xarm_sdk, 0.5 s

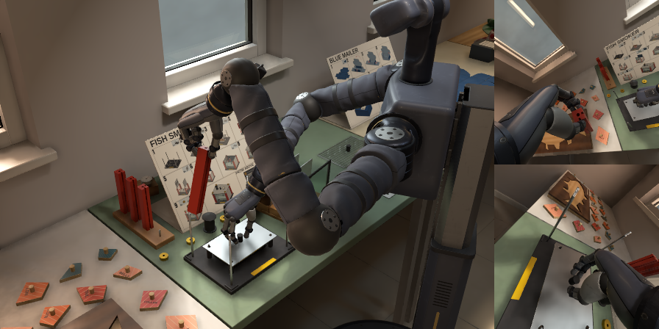R 445 176 69, 1 2 -100, 64 77 2, 22, tips 15 28 125, 24 65 125, 6 66 126, -10 40 65, -21 39 59. L 441 378 461, -1 0 -100, -98 18 1, 19, tips 16 -30 124, 24 -64 125, 7 -64 125, -10 -43 56, -22 -42 50. Base. Camera -15 1307 1062, 31 -79 -53, -94 -35 -1
right.set_servo_cartesian([445.1, 175.9, 69.4, 178.8, -0.2, 140.2])
right.set_gripper_position(195)
right.move_thumb(15.0, 28.3, 124.6)
right.move_index(23.7, 65.2, 125.5)
right.move_middle(5.9, 65.6, 125.5)
right.move_ring(-10.0, 39.7, 64.7)
right.move_little(-21.5, 39.1, 59.1)
left.set_servo_cartesian([441.1, 378.3, 461.3, 179.6, 0.1, -100.3])
left.set_gripper_position(166)
left.move_thumb(15.8, -30.0, 124.4)
left.move_index(23.9, -63.8, 125.1)
left.move_middle(6.9, -63.8, 125.1)
left.move_ring(-9.9, -43.0, 55.8)
left.move_little(-21.9, -41.8, 50.4)
base.move(0.0, 0.0, 0.0)

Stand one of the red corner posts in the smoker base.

right.set_servo_cartesian([445.0, 175.5, 84.0, 178.8, -0.2, 140.2])
right.move_thumb(15.2, 28.4, 124.6)
right.move_index(23.7, 66.0, 125.7)
right.move_middle(5.8, 65.4, 125.5)
right.move_ring(-10.0, 39.7, 66.4)
right.move_little(-21.1, 39.3, 58.8)
left.set_servo_cartesian([440.9, 378.1, 462.0, 179.6, 0.2, -100.3])
left.set_gripper_position(37)
left.move_thumb(17.0, -47.0, 119.3)
left.move_index(22.8, -56.7, 122.6)
left.move_middle(6.0, -54.6, 121.2)
left.move_ring(-10.2, -42.4, 56.0)
left.move_little(-21.3, -41.4, 50.7)
base.move(-0.1, 0.0, 0.0)
